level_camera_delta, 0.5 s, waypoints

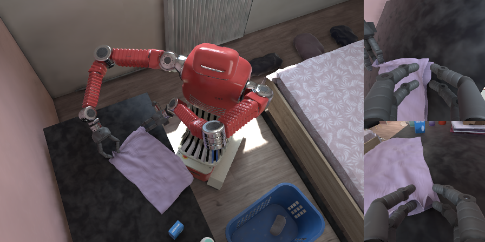R -331 1566 639, 50 58 -64, -79 0 -62, 30, tips 19 -23 146, 18 23 147, -18 23 146, -18 -23 147. L -162 1571 800, -69 72 -11, 48 56 67, 19, tips 18 18 146, 18 -18 147, -18 -18 146, -18 17 146. Camera 2355, 1 88 47, 100 -2 0

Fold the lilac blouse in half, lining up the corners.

R477447514501485517501t500500500i500500500m500500500r500500500 L551466517517485504501t500500500i500500500m500500500r500500500
